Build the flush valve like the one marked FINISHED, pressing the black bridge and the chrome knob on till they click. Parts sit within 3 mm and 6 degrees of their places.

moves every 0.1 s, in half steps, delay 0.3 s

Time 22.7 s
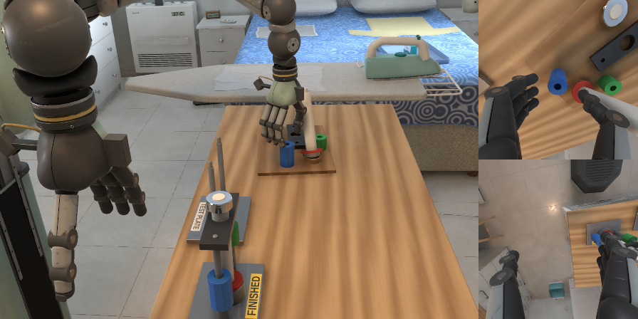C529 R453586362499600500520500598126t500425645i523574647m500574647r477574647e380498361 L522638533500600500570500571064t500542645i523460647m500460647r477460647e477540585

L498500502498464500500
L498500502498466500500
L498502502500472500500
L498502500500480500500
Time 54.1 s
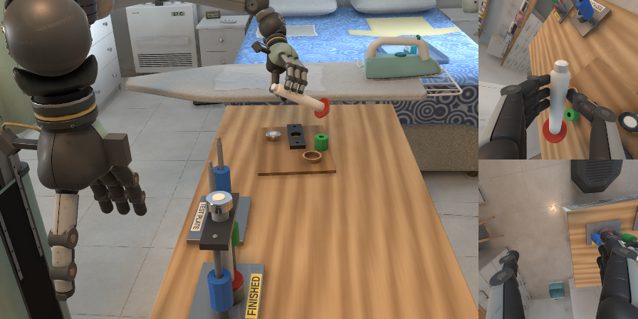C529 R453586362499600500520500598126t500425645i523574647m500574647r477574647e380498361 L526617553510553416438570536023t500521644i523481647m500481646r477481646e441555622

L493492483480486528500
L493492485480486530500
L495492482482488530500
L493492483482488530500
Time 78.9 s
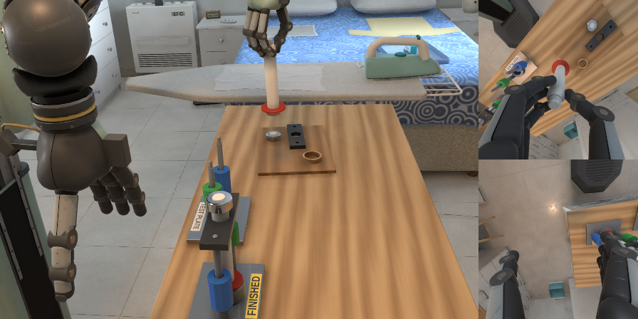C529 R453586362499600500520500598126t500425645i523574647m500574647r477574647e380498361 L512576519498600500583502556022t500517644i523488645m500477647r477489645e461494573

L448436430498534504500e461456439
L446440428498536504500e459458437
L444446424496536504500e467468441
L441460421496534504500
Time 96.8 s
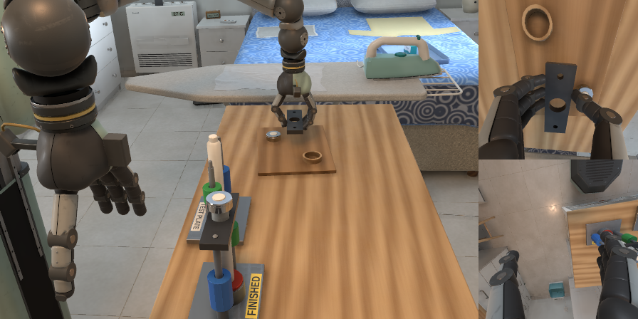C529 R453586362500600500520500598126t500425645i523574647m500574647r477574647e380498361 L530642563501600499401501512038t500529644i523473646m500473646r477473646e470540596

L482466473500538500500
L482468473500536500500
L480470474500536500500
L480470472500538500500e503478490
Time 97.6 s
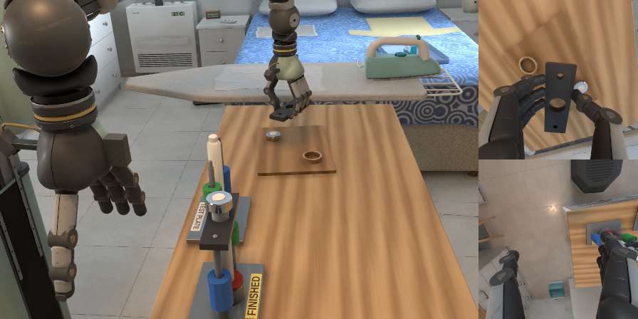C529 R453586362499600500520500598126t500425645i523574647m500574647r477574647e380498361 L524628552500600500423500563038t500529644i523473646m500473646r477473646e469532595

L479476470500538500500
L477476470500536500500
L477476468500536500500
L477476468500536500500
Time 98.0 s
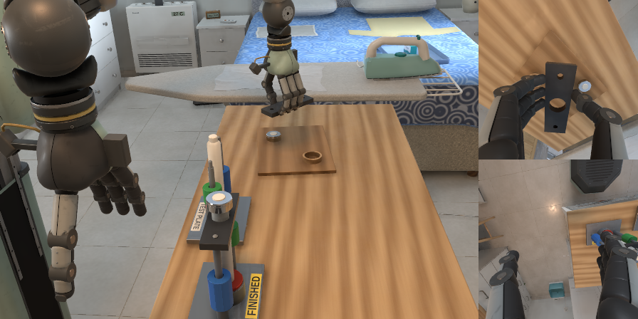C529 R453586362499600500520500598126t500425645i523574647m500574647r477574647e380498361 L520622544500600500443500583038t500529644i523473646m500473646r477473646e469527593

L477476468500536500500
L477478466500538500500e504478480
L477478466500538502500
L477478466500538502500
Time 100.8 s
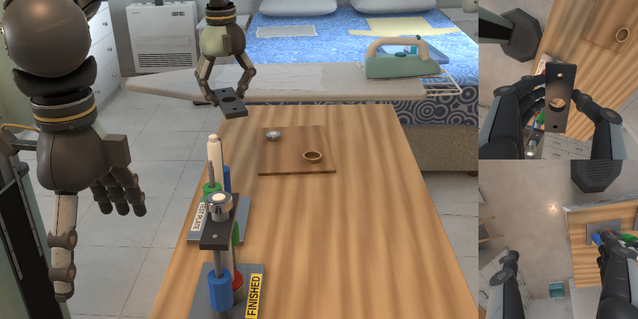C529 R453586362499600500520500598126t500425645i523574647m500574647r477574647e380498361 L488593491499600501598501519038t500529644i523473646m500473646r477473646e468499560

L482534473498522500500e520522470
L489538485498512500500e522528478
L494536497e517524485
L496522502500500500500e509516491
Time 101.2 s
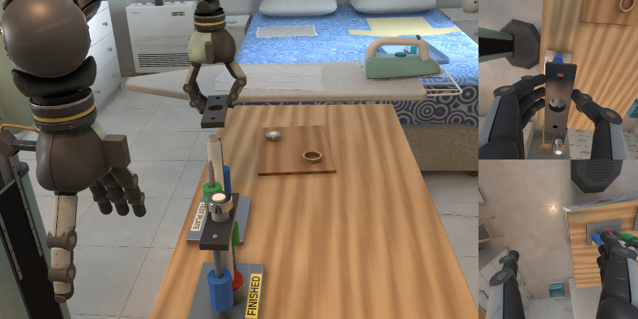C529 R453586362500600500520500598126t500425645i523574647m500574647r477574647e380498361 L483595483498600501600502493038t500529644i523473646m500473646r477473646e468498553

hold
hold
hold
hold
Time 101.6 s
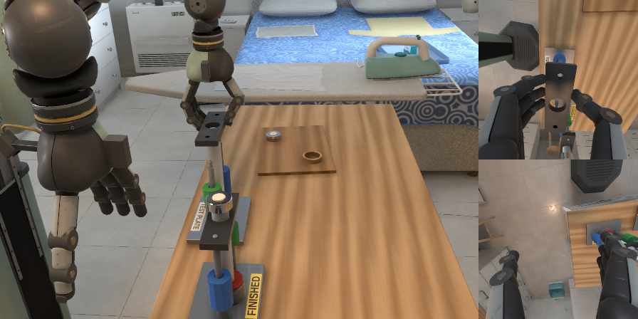C529 R453586362499600500520500598126t500425645i523574647m500574647r477574647e380498361 L482602481498600501599502488038t500529644i523473646m500473646r477473646e472502550

hold
L500500504
hold
hold
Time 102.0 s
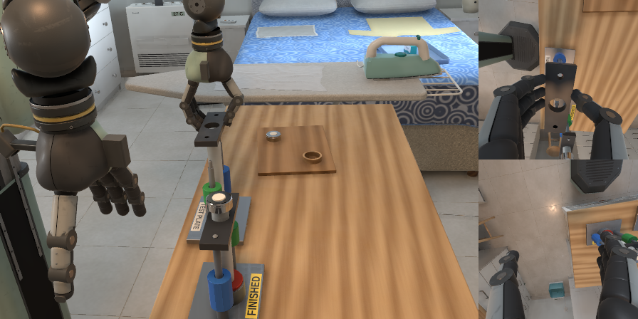C529 R453586362499600500520500598126t500425645i523574647m500574647r477574647e380498361 L481602481499600501599502488038t500529644i523473646m500473646r477473646e472502550

hold
L498500504
L496504504
L496508504i500515495
L498508504500500498500
L498508504
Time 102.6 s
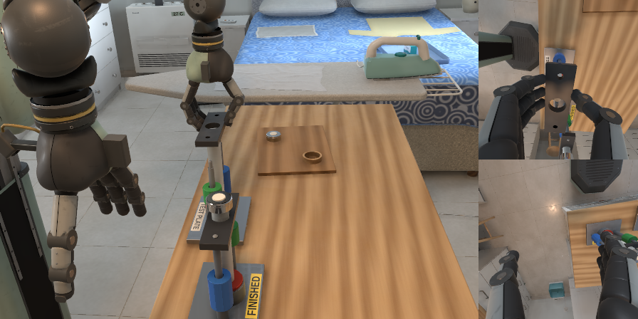C529 R453586362499600500520500598126t500425645i523574647m500574647r477574647e380498361 L482602481498600501599502488038t500529644i523473646m500473646r477473646e472502550

L496508502
L498508502
L498508502
L498510502
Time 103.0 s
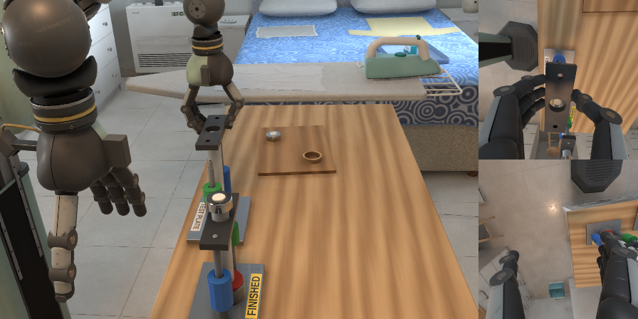C529 R453586362499600500520500598126t500425645i523574647m500574647r477574647e380498361 L482605481499600501599501488038t500529644i523473646m500473646r477473646e473503550

L498510502
L498508502
L498508502
L498510504
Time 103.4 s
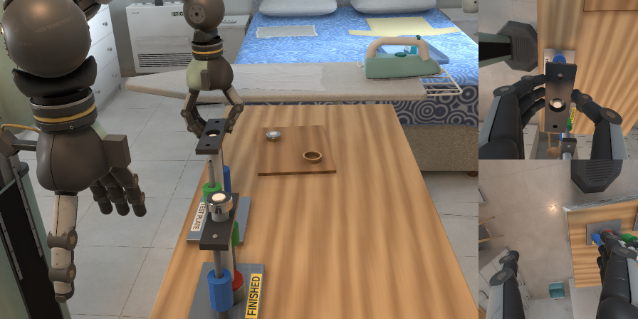C529 R453586362499600500520500598126t500425645i523574647m500574647r477574647e380498361 L481607481499600501599501488038t500529644i523473646m500473646r477473646e473505549

L498510504
L498508502
L498508502
L498510502
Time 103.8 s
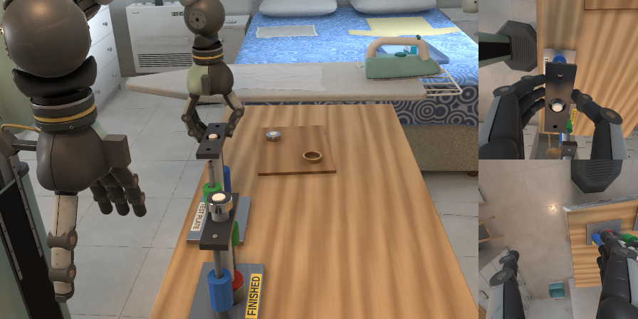C529 R453586362499600500520500598126t500425645i523574647m500574647r477574647e380498361 L481609481499600501599501488038t500529644i523473646m500473646r477473646e474506549

L498510502
L498508502
L498510504
L499512506
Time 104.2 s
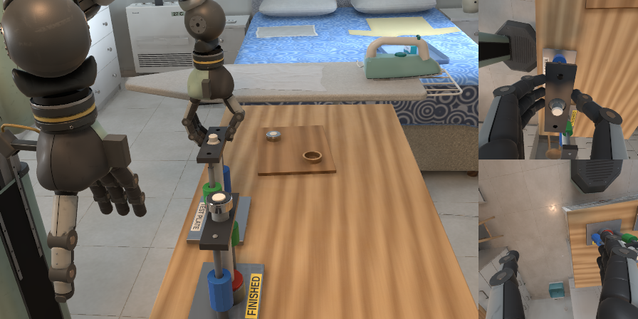C529 R453586362499600500520500598126t500425645i523574647m500574647r477574647e380498361 L481611481499600501599501488038t500529644i523473646m500473646r477473646e475507548

L499514506
L499510506
hold
hold
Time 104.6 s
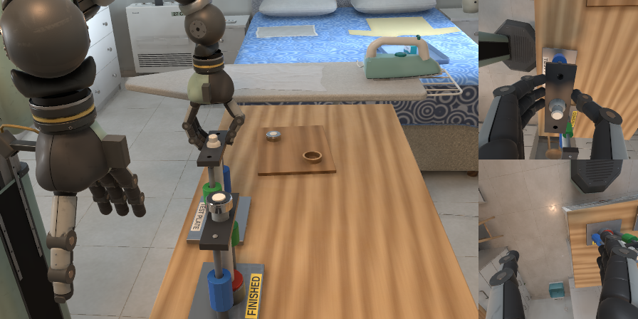C529 R453586362500600500520500598126t500425645i523574647m500574647r477574647e380498361 L481613481499600501599501488038t500529644i523473646m500473646r477473646e476509548

hold
Lt500487497i500508499m500507499r500507499
L497500506t500499500i500501500m500501500r500501500
Lt500501500i500499500m500499500r500499500
L498498504
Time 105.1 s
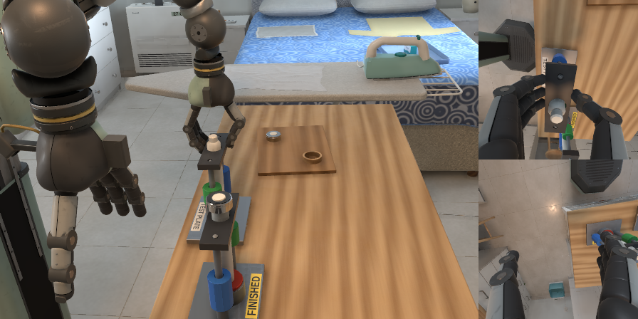C529 R453586362499600500520500598126t500425645i523574647m500574647r477574647e380498361 L482615481499600501599501488038t500529644i523473646m500473646r477473646e476509548

L498500494t500500499i500499500m500499500r500499500
L495500482i500499500m500499500r500499500
L494500474t500504500i500495500m500495500r500495500
L494500472t500506500i500494500m500494500r500494500
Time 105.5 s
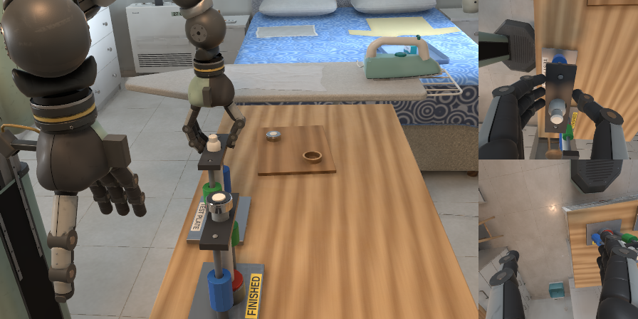C529 R453586362499600500520500598126t500425645i523574647m500574647r477574647e380498361 L482615481499600501599501488042t500531645i523472646m500472647r477472647e476509548

L495500484i500495500
L496500498500500500500t500503500
L498498504
hold
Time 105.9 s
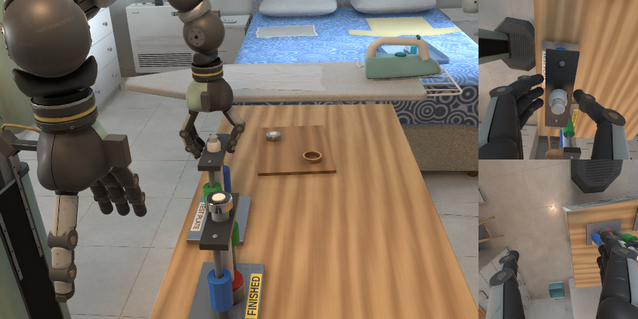C529 R453586362499600500520500598126t500425645i523574647m500574647r477574647e380498361 L481615475499600501599501488050t500535644i523467646m500467647r477467647e476510543

hold
hold
Lt500497500i500503500m500504500r500503500
Lt500493500i500507500m500507500r500507500
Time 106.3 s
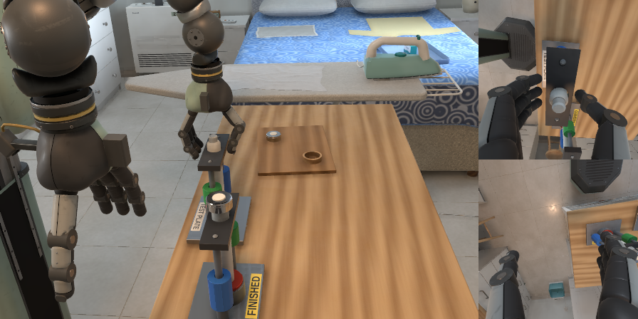C529 R453586362499600500520500598126t500425645i523574647m500574647r477574647e380498361 L481615475499600501599501488053t500537644i523466646m500466647r477466647e477510542

Lt500490500i500510500m500510500r500510500
Lt500489500i500512500m500512500r500512500
Lt500499500i500504500m500505500r500505500
Lt500496499i500501499m500502499r500501499
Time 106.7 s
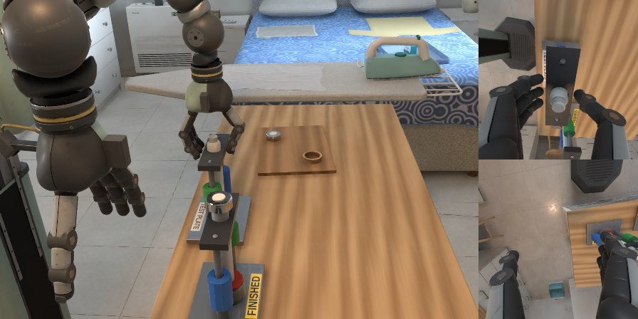C529 R453586362499600500520500598126t500425645i523574647m500574647r477574647e380498361 L481615475499600501599501488046t500533644i523470646m500470647r477469647e477510542

Lt500485496i500505498m500506498r500505498
Lt500475492i500510497m500511497r500510497
Lt500473491i500512497m500513496r500512497
Lt500474491i500514497m500514496r500514497
Lm500515496r500514496
hold
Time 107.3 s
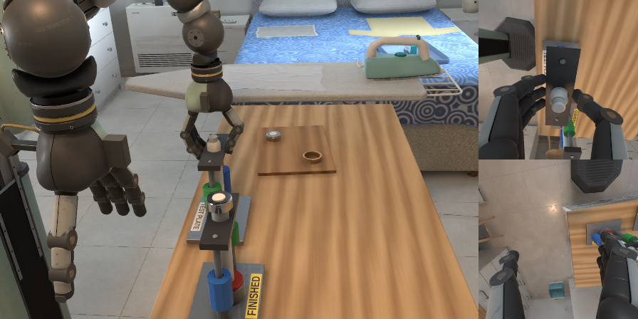C529 R453586362499600500520500598126t500425645i523574647m500574647r477574647e380498361 L481615475499600501599501488039t500530645i523473646m500474647r477473646e477510542

hold
L498502502t500473490i500514496r500514496
L498506502
L498510502
L498514502
L498518504
L498522504
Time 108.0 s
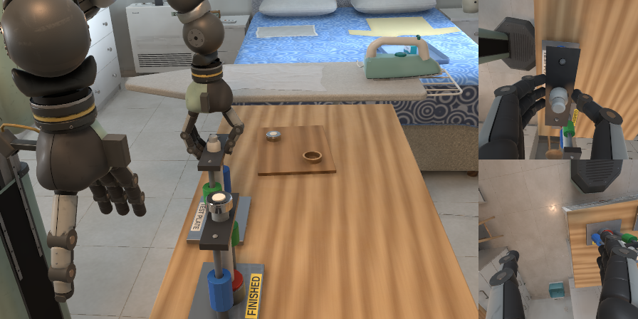C529 R453586362499600500520500598126t500425645i523574647m500574647r477574647e380498361 L481616475499600501599501488038t500530644i523474646m500474647r477474646e477510542

L498526502e505510490
L498530504
L498534504
L502500502
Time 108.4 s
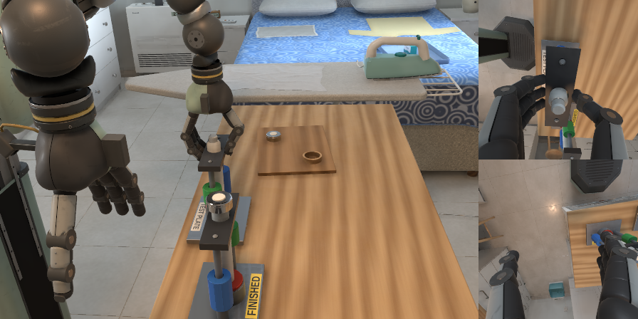C529 R453586362500600500520500598126t500425645i523574647m500574647r477574647e380498361 L481616475499600501599501488038t500529644i523474646m500474646r477474646e477510541

L500500502
hold
Li500516496m500516495r500516496
hold
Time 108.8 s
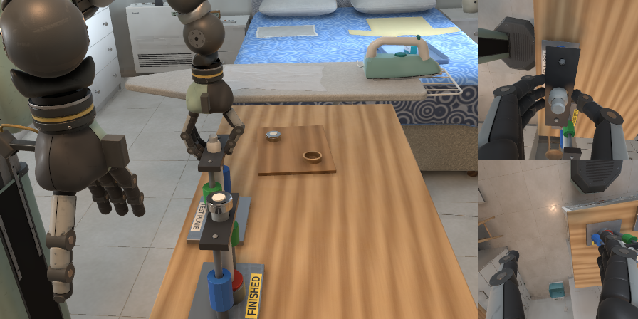C529 R453587362499600500520500598126t500425645i523574647m500574647r477574647e381498361 L481616475499600502599501488038t500529644i523473646m500473647r477473646e477510541

hold
L496500502
L496498504
L496496502
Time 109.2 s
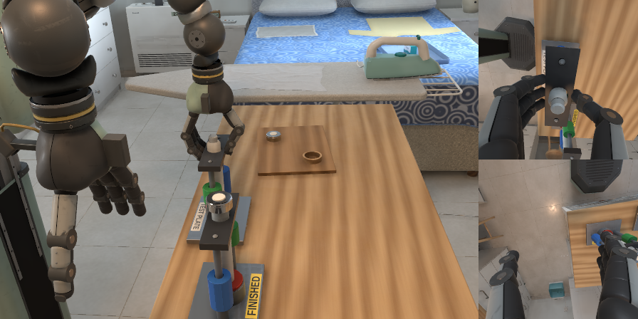C529 R453586362500600500520500598126t500425645i523574647m500574647r477574647e380498361 L481616475499600501599501488038t500529644i523473646m500474646r477474646e477510541

L496494502
hold
hold
L498492502
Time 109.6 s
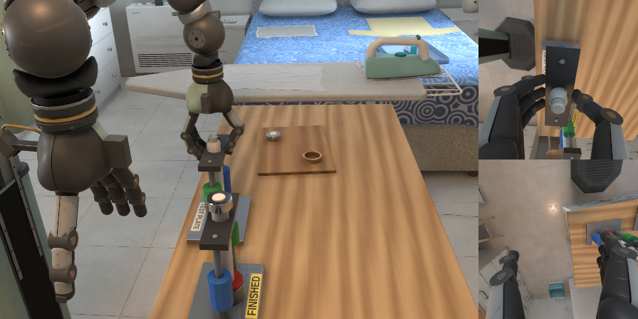C529 R453586362499600500520500598126t500425645i523574647m500574647r477574647e380498361 L481616475499600502599501488038t500530644i523474646m500474646r477474646e477510542

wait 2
Lt500479493i500511497m500512497r500511497
Lt500493498i500504499m500504499r500504499
L498494502t500501500i500499500m500499500r500499500
L498496504
L498498504i500499500m500499500r500499500
L498496502t500501500i500499500m500499500r500499500
L498480502t500502500i500497500m500497500r500497500
L499456506t500507500i500492500m500492500r500492500
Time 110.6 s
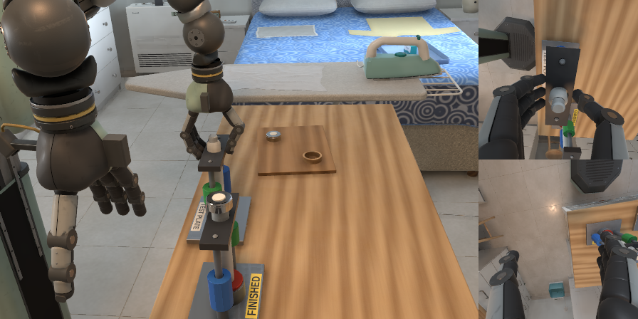C529 R453586362499600500520500598126t500425645i523574647m500574647r477574647e380498361 L481615475499600501599501488042t500532644i523472646m500472647r477472646e477510542

L504438522500498500500t500510500i500489500m500489500r500489500
L510434543t500510500i500490500m500490500r500490500
L520458573500494500500t500506500i500493500m500493500r500493500e483476566
L532486596500490500500e489492579
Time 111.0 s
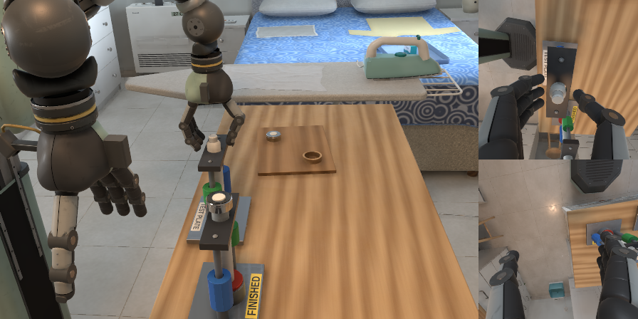C529 R453586362499600500520500598126t500425645i523574647m500574647r477574647e380498361 L481609476499600501599501488049t500535645i523468647m500468647r477468647e475507543

L537514603500490500500e495510583
L537530603500490500500e496522579
L534538599500490500500
L532542596500490498500
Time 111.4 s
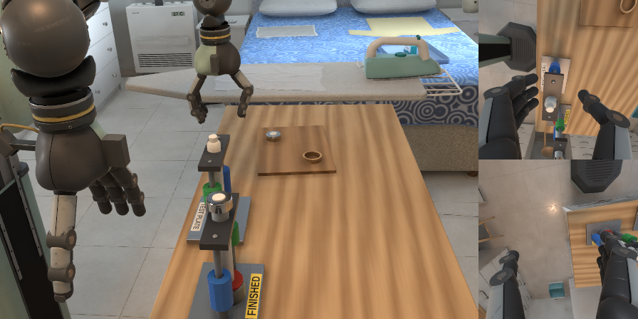C529 R453586362500600500520500598126t500425645i523574647m500574647r477574647e380498361 L487602492499600501600501493065t500542645i523460647m500460647r477460647e472502557

L532546596502490498500
L532548596502490498500
L534548596500490498500e490552569
L532550596500490500500
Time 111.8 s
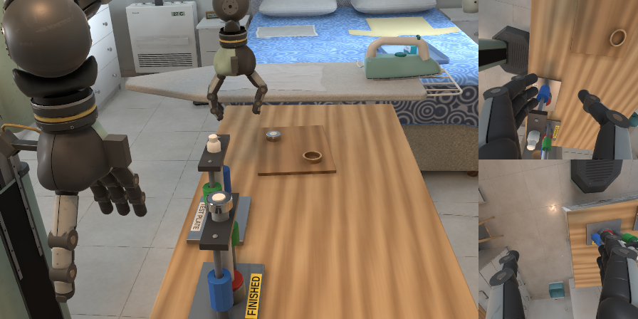C529 R453586362499600500520500598126t500425645i523574647m500574647r477574647e380498361 L494611513499600501600501501065t500542645i523459647m500459647r477459647e470508575

L532550598500490500500
L534548596500490498500e482548554
L534546596500490498500e480554554
L532548596500490498500e480550546
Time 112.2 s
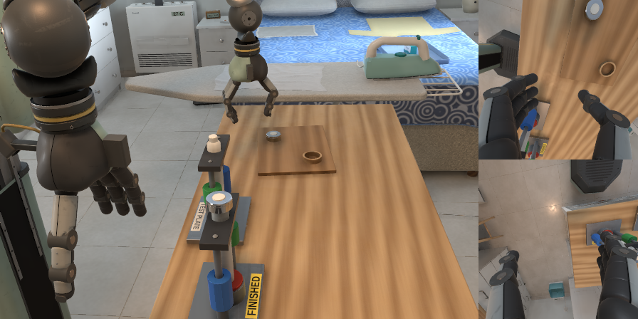C529 R453586362499600500520500598126t500425645i523574647m500574647r477574647e380498361 L502623536499600500600501509065t500542645i523459647m500459647r477459647e466521593

L532548596500490498500e481548538
L532548594500490500500e483548534
L529550586500492498500e488544523
L526554576500492498500e493540515
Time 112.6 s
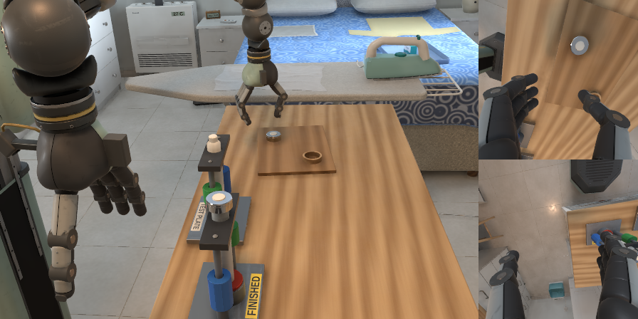C529 R453586362499600500520500598126t500425645i523574647m500574647r477574647e380498361 L509633555500600500599500515065t500542645i523459647m500459647r477459647e463529602

L516548549e500536506
L506536524e504526500
L500520506e506514496
Le502508500
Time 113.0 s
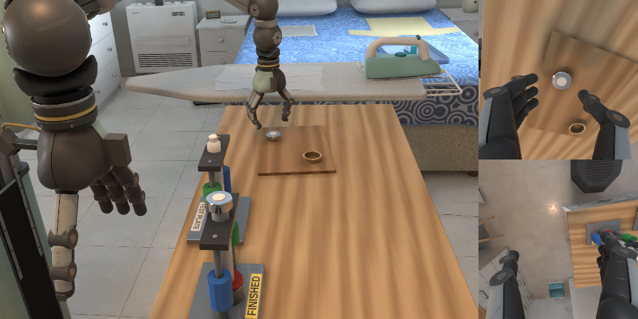C529 R453586362499600500520500598126t500425645i523574647m500574647r477574647e380498361 L515646573500600499598500522065t500542645i523459647m500459647r477459647e459541609

hold
hold
L501514488502500500500t500498500i500502500m500502500r500502500
L504528478t500494500i500505500m500505500r500505500
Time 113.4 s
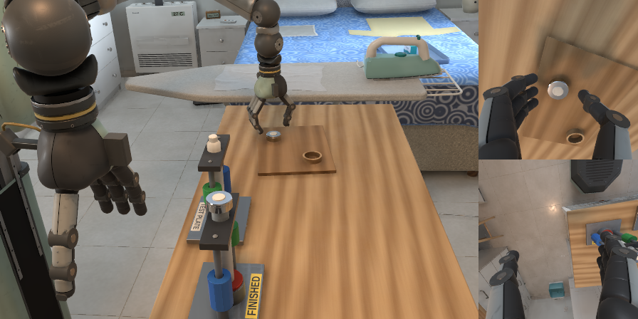C529 R453586362499600500520500598126t500425645i523574647m500574647r477574647e380497361 L515648574500600500598500522065t500542645i523459647m500459647r477459647e459543609

L502534482t500491500i500509500m500509500r500509500
L499530492t500489500i500511500m500511500r500511500
L498516498t500488500i500512500m500512500r500512500
Lt500488500i500512500m500512500r500512500
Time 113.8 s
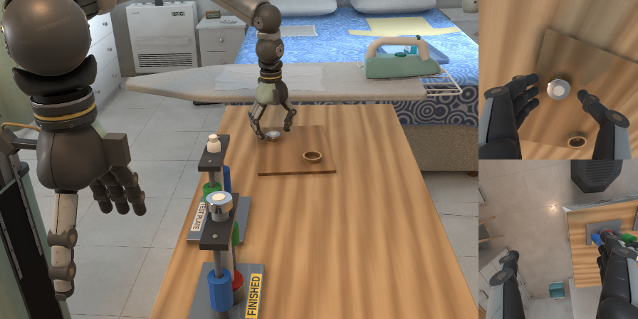C529 R453586362499600500520500598126t500425645i523574647m500574647r477574647e380497361 L516653571500600501598500521060t500540645i523462647m500462647r477462647e462544607

L498502502t500489500i500511500m500512500r500511500
Lt500495499i500502499m500503499r500502499
Lt500489496i500504498m500507498r500503498
L500504502t500481492i500507497m500513496r500506497
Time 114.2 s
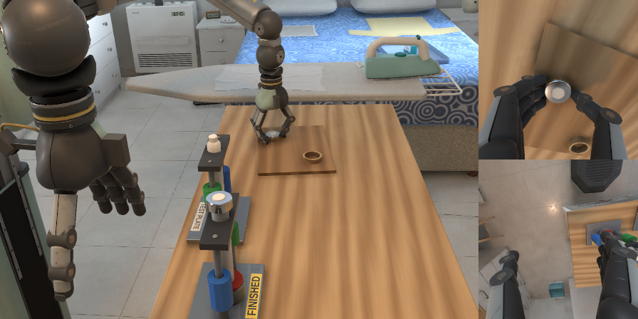C529 R453586362500600500520500598126t500425645i523574647m500574647r477574647e380497361 L516655570500600500598500521038t500528645i523475647m500472647r477475647e463545606

Lt500480492i500509497m500515496r500508497
Lt500480493i500511497m500518496r500508498
hold
Li500512497m500519496
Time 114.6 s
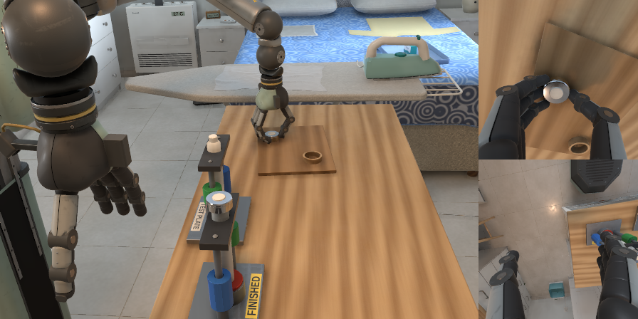C529 R453586362499600500520500598126t500425645i523574647m500574647r477574647e380497361 L516655570500600500598500521034t500523643i523477646m500472646r477482644e463546605

hold
hold
L498482500
L498458498500498500500
L493432489500494500500t500484495i500511497m500518496r500499501
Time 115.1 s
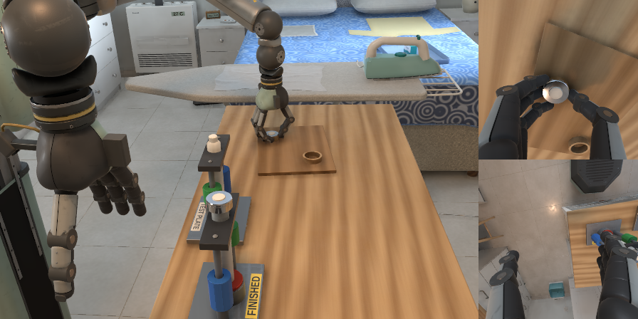C529 R453586362499600500520500598126t500425645i523574647m500574647r477574647e380497361 L516655570500600500598500521034t500523643i523477646m500472646r477487643e463546605

L486418475500488498500t500489497i500508498m500515496r500497502
L481416459500476498500t500487496i500509498m500516496r500498501
L478422450500468500500i500508498e505466488
L477434442500464502500t500484495i500509498m500516496r500501500e514462477
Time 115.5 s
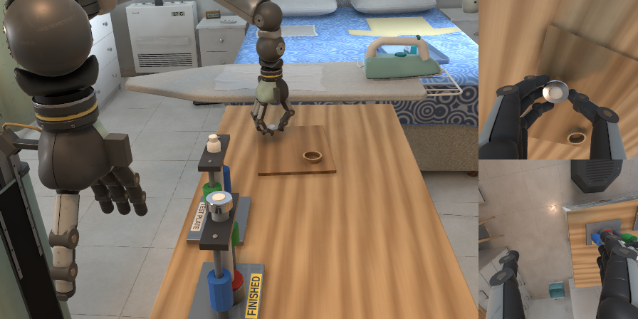C529 R454586362499600500520500598126t500425645i523574647m500574647r477574647e380497361 L516648569500600500597500523034t500523644i523477646m500472647r477487643e461543607

L477438436500464502500t500481493i500510497m500517495r500502499e516462475
L474444432500464500500i500511497m500518495r500503499e517456468
L472448430498464500500t500479492i500513496m500520495r500503499e517452464
L470450428498462500500e519458460
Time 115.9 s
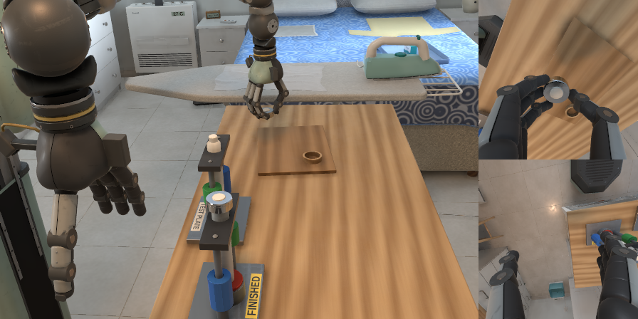C529 R453586362499600500520500598126t500425645i523574647m500574647r477574647e380498361 L512631559501600501590499544034t500524644i523478646m500472647r477485644e461536606

L470454424498462500500e518456456
L468458424500464500500e520454448
L470458424500464500500e520458448
L470458424498464502500e515456445
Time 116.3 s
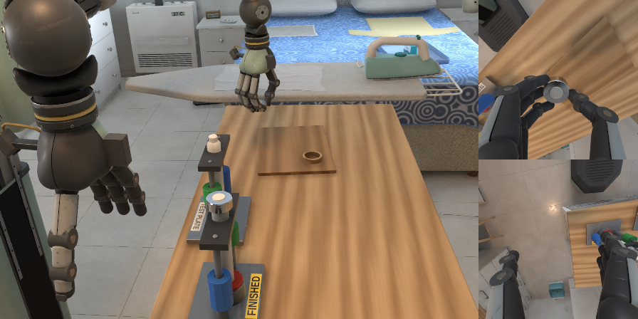C529 R453586362499600500520500598126t500425645i523574647m500574647r477574647e380498361 L506618541501600501572499569033t500523644i523478646m500472647r477488643e465524597

L469458422498462502500e513456443
L468460424498464500500e513464443
L470458424498466500500e507456439
L467458420498476500500e504456433
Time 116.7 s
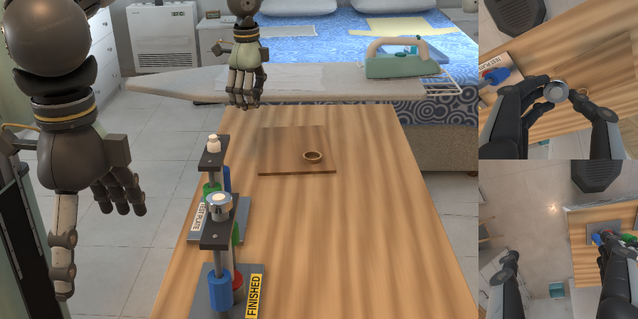C529 R453586362499600500520500598126t500425645i523574647m500574647r477574647e380498361 L500610527501600501554499584033t500523644i523478646m500472647r477488643e468516588

L467458416500488500500e506466431
L465460413500494500500t500483494i500512497m500519495r500499501e508474427
L464462409t500487496i500509498m500517496r500497501e506476423
L462472407e507482419
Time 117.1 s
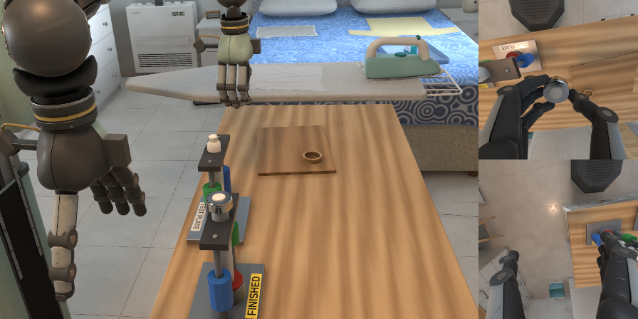C529 R453586362499600500520500598126t500425645i523574647m500574647r477574647e380498361 L494602509501600501532499595033t500523644i523478646m500472647r477488643e469506575

L462486409e507492417
L469512422m500516496e512506427
L477536442e515518441
L487542469
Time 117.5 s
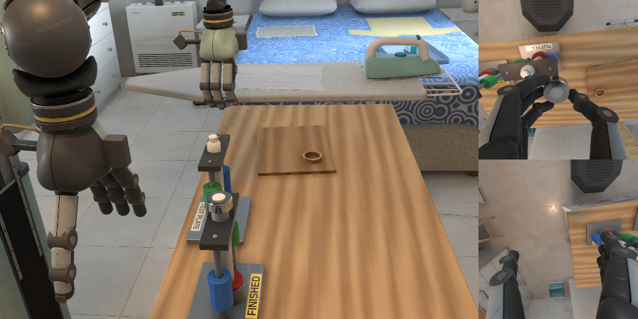C529 R453586362499600500520500598126t500425645i523574647m500574647r477574647e380498361 L487594489501600501529498596034t500524644i523478646m500472647r477486644e470501558

L493538493
L496520504498500500500
L498506504
hold
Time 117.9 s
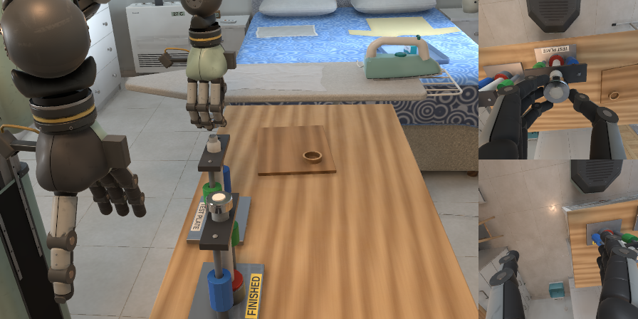C529 R453586362499600500520500598126t500425645i523574647m500574647r477574647e380498361 L482600475501600502530498595034t500524644i523478646m500472647r477486644e473503545

hold
hold
hold
L498500504
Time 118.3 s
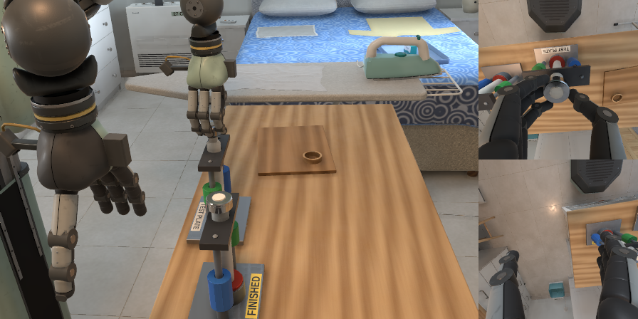C529 R453586362499600500520500598126t500425645i523574647m500574647r477574647e380498361 L482603475501600501530499596034t500524645i523478646m500472647r477486644e474505545

L498504504498500502500
L498508504
L498510502
L498510502
